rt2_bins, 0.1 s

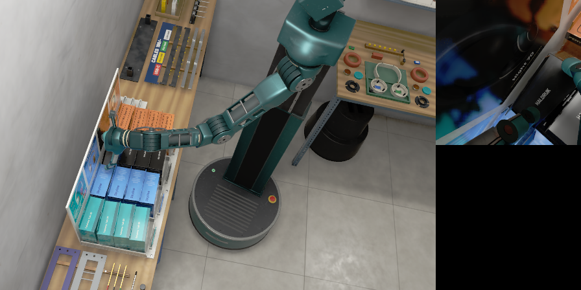R 477 -517 216, 2 -55 -83, -31 79 -53, 114, tips 0 35 135, 70 41 152, -68 39 152. Base. Camera 1097 6 1594, -52 -10 -85, -42 90 15

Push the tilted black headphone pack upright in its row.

0 128 128 128 128 128 128 70 128 128 128 126 127 128 128 128 128 128 128 128
